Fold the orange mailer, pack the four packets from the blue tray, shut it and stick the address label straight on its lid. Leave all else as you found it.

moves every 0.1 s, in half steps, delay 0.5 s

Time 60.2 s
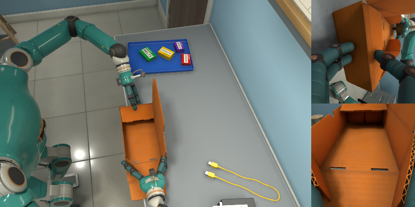C557 R500747346477526594597499524126t500414640i512570648m488567645e448740257 L488738400531562428494426433033t500524645i512477647m488472649e416710493

R500500506 L498514494536490510500t500495500m500506498
L498514494536490510500t500497500m500506498
L498516492536492510500t500498500i500503500m500506498
L498516492536492508500t500499500
L496520492536490508500t500500499m500505499
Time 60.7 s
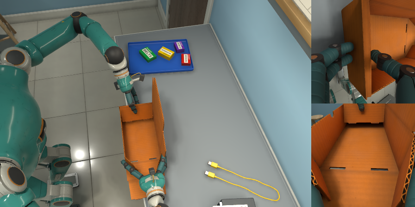C557 R500747347477526594597499524126t500414640i512569648m488566645e448740257 L488740399531584456505452412025t500518645i512477647m488476647e428701485

L496526492536490508500t500501499i500504499
L498522494526494507500t500501499m500506499
Lt500501500
Lt500501500
Lt500501501m500506500
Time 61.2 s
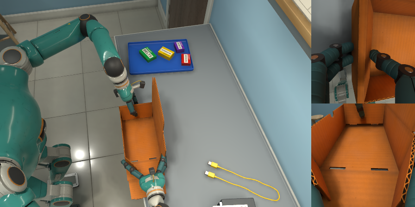C557 R500747347477526594597499524126t500414640i512570648m488566645e448740257 L488744398527596488516483403024t500518645i512478647m488478646e440694472

Li500504499m500504500
L500504500500500500500t500487495i500512496m500511497
L500504500502498500500t500474488i500521492m500520492
L500502502500500500500t500468483i500526489m500525489
L498500504494502500500t500478488i500524490m500524490
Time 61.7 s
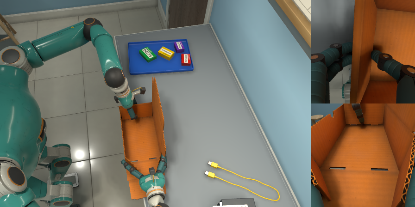C557 R500747347477526594597499524126t500414640i512570648m488566645e448740257 L487746398525597500518495402026t500521645i512478647m488478646e444693466

L498496504488502497500t500486493i500525489m500524490
L498496506484504497500
L500496504486504497500
L500498502t500483491i500522490
Lt500482490
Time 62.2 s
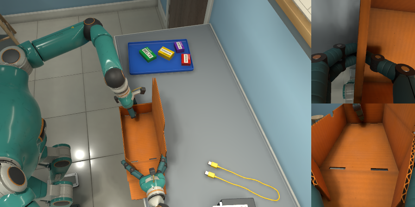C557 R500747347477526594597500524126t500414640i512570648m488566645e448740257 L487746399525597499518495402004t500505639i512485645m488484644e443694467

hold
hold
L500500500512498503500t500484491i500519491m500518492
L500502500524494505500t500490495i500515494m500514494
L500502500t500495498i500511496m500510496
